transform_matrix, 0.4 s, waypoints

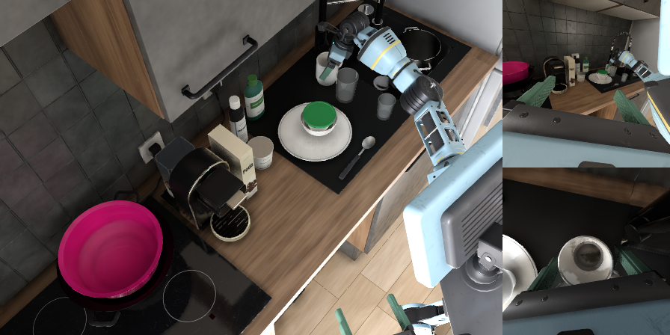R 349 -858 69, 36 -12 -92, -33 -95 0, 101. L 399 76 319, 26 -96 -7, -96 -24 -16, 110. Camera 575 402 1391, 4 -54 -84, -100 5 -7
right matrix: 0.874 -0.325 0.361 0.349 -0.301 -0.946 -0.123 -0.858 0.381 -0.001 -0.924 0.069; gripper: 0.101
left matrix: -0.142 -0.955 0.259 0.399 -0.109 -0.245 -0.963 0.076 0.984 -0.165 -0.070 0.319; gripper: 0.110

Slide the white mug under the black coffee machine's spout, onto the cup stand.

right matrix: 0.874 -0.324 0.362 0.350 -0.299 -0.946 -0.124 -0.859 0.382 0.001 -0.924 0.066
left matrix: -0.142 -0.955 0.259 0.398 -0.109 -0.245 -0.963 0.076 0.984 -0.165 -0.069 0.319
